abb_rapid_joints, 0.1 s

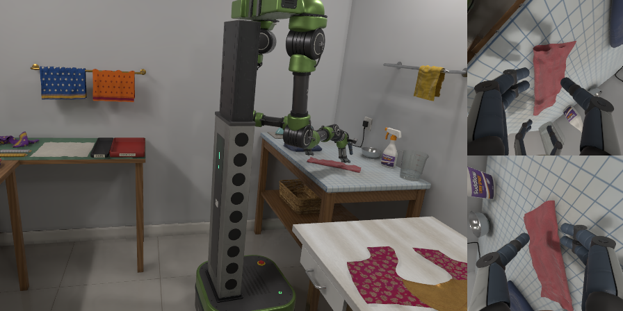R joints -34 -1 91 -25 -20 -168, 563 39 935, 55 7 -83, -69 -53 -50, 49, tips 0 -34 145, 12 33 147, -12 33 147. L joints -33 -24 113 -67 -70 -86, 418 182 936, 46 17 -87, 62 64 46, 49, tips 0 34 146, 12 -33 147, -12 -32 147. Torso joints 757. Base. Camera -626 -1540 1478, 30 91 -30, 95 -30 6
T_ROB_R: MoveAbsJ [-33.5,-1.2,91.2,-25.1,-20.3,-168.4], vmax, fine, tool0;
T_ROB_R: g_MoveTo 49.4;
T_ROB_R: Set_thumb [0.0,-33.9,145.4];
T_ROB_R: Set_index [11.5,32.6,146.7];
T_ROB_R: Set_middle [-11.5,32.6,146.6];
T_ROB_L: MoveAbsJ [-33.0,-23.7,112.9,-66.9,-69.8,-85.9], vmax, fine, tool0;
T_ROB_L: g_MoveTo 49.4;
T_ROB_L: Set_thumb [0.0,33.9,145.6];
T_ROB_L: Set_index [11.5,-32.7,146.7];
T_ROB_L: Set_middle [-11.5,-32.5,146.8];
Set_torso [757.1];
Set_base [0.0,0.0,0.0];

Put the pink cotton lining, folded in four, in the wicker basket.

T_ROB_R: MoveAbsJ [-33.6,-1.3,91.3,-26.9,-20.2,-166.3], vmax, fine, tool0;
T_ROB_R: g_MoveTo 49.6;
T_ROB_R: Set_thumb [0.0,-33.5,145.4];
T_ROB_R: Set_index [11.5,32.4,146.7];
T_ROB_R: Set_middle [-11.5,32.6,146.7];
T_ROB_L: MoveAbsJ [-32.5,-23.8,113.2,-66.6,-69.0,-86.6], vmax, fine, tool0;
T_ROB_L: Set_thumb [0.0,33.4,145.6];
T_ROB_L: Set_middle [-11.5,-32.8,146.9];
